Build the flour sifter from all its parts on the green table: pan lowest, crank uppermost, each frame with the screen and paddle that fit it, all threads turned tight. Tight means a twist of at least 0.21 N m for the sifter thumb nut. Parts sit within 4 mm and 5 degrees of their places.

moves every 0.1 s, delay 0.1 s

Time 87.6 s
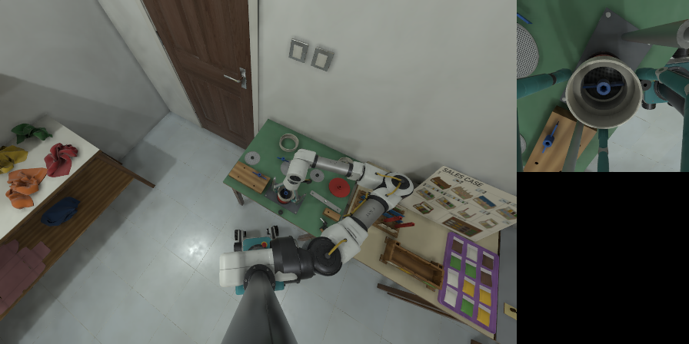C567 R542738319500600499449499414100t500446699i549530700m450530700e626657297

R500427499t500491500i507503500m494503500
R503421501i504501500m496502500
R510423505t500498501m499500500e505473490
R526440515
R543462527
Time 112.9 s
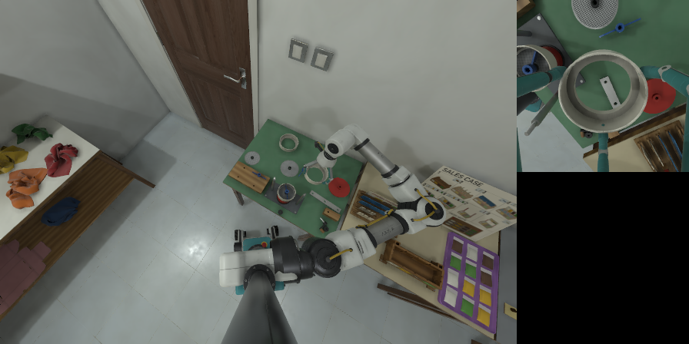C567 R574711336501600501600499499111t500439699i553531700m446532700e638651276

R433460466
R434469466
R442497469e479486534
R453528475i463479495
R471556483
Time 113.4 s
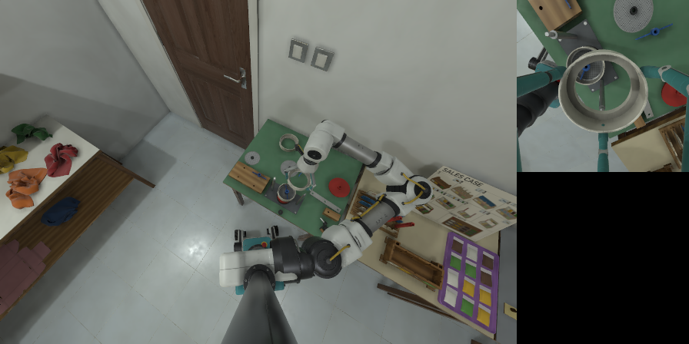C567 R549697323501600501600499499111t500439699i553531700m446532700e629645293

R485569491
R495564496
R498551498
R499533498
R499519499
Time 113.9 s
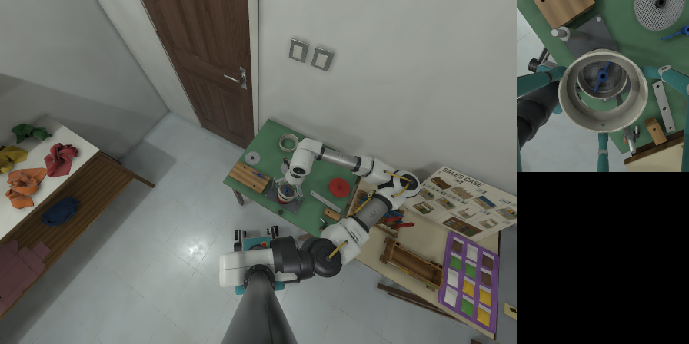C567 R542721319501600500600499499111t500439699i553532700m446532700e627651297

R499508499
hold
hold
R499499499
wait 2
R498507500e501500498
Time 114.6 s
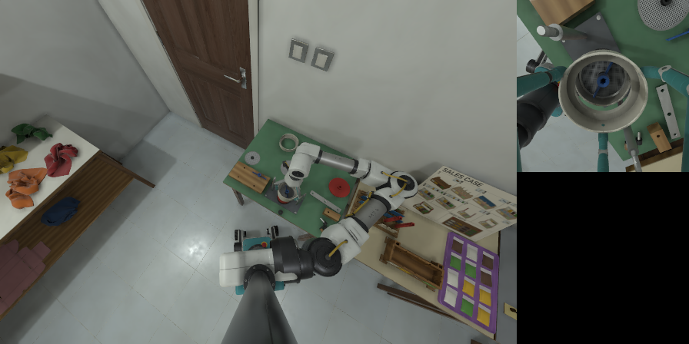C567 R542726319500600500600500499111t500439699i553532700m446532700e627653297

R497515500
R497519500
R498517499
R498512499501500500500
R499507499
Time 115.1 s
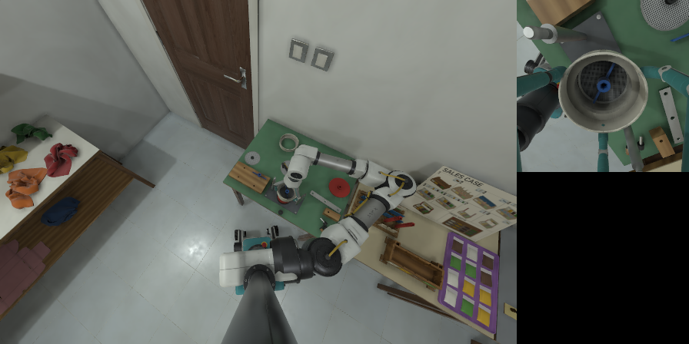C567 R541731319500600500600500499111t500439699i553532700m446532700e626654297

R499504499
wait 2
R499499499t500520500i472484498m529484498
Rt500507500i490495500m510495500
R499498499t500499500i501500500m499500500
R499495499t500499500i501501500m499500500
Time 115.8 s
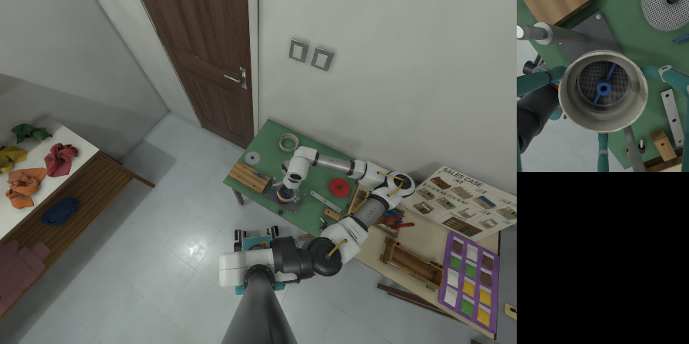C567 R541733319500600500600500499112t500439699i554532700m445532700e626655298

R498479499t500498500i501501500m499501500
R496461500t500498500i501501500m499501500
R485445503t500493500i505502500m495503500
R470443507t500493500i506503500m494503500e478474525
R451462513i505501500m496501500
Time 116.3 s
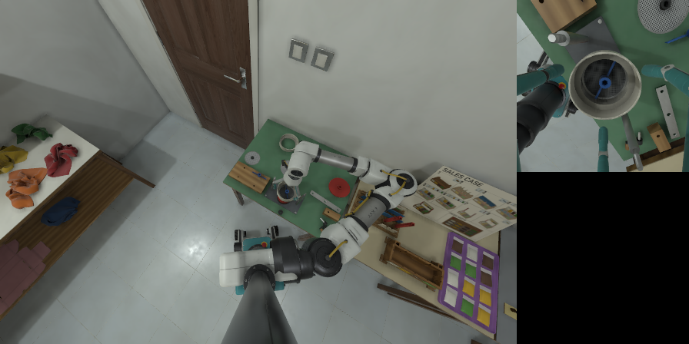C567 R539722320500600501600500499124t500432699i558535700m441535700e625652299

R436487518m499500500
R428511521
R426524524
R429531529
R435534535e441515534
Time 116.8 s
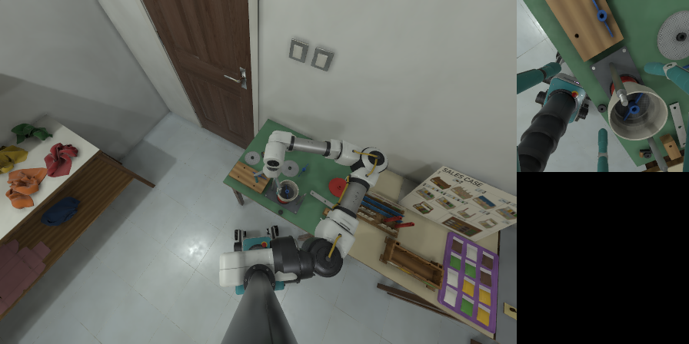C567 R514720328501600500600499499129t500429699i561535700m438536700e604648319

R444536545
R452536554
R464536562
R473535568
R483535572
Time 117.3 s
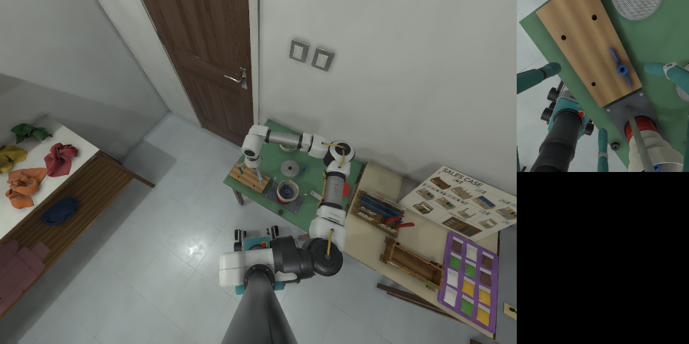C567 R494735348501600499600499499129t500429699i561535700m438536700e581655331

R490533574
R497533575
R500530574
R502526563
R502519549
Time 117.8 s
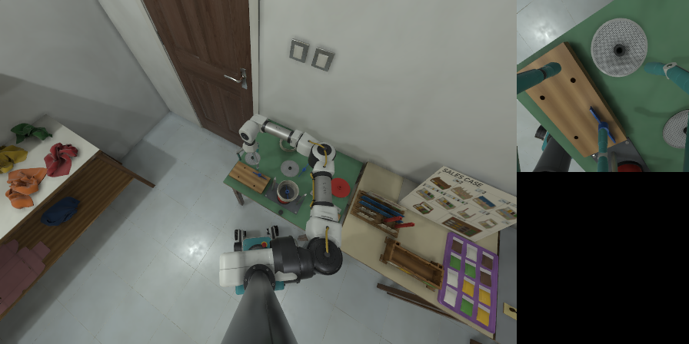C567 R490748378501600499600499499129t500429699i561535700m438536700e567663334

R502512531
R502506519
hold
hold
hold
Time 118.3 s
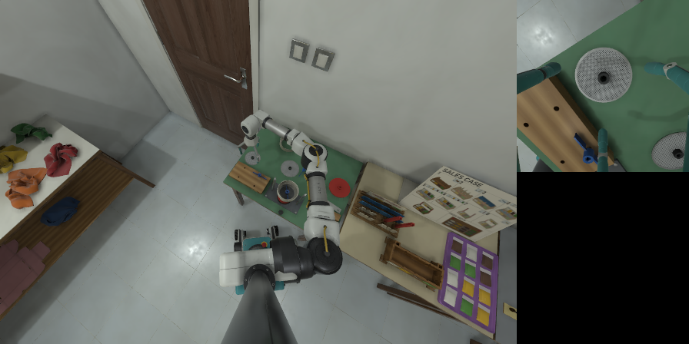C567 R491753389500600500600500499129t500429699i561535700m438536700e560666334

hold
R500503499t500503500i498499500m502499500
R499507500t500509500i493496500m506496500
R500513500t500513500i490495500m510494500
R499516500t500513500i490495500m510494500
R500517500t500513500i490494500m510494500
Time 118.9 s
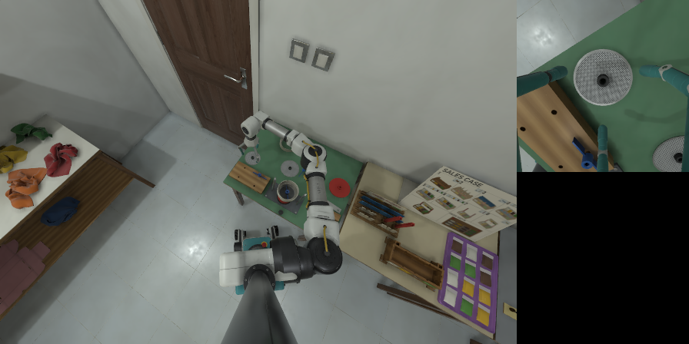C567 R491756389500600500600500499108t500441699i553531700m447531700e560667334

R500517500t500512500i490494500m510494500
R500516499t500512500i490494500m510494500
R499515499t500512500i490494500m510494500
R499512499t500512500i490494500m510494500
R499510499t500512500i489494500m511494500
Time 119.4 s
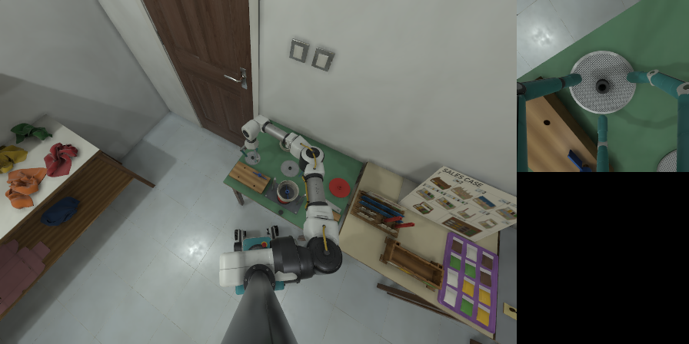C567 R491763389500600500600500499070t500462699i537521700m463521700e559671334

R500507499t500512500i489494500m511494500
R500506499t500505500i489494500m511494500
R499504499t500505500i495497500m505497500
R499503499i495497500m505497500
R499503499t500504499i495497498m505497498
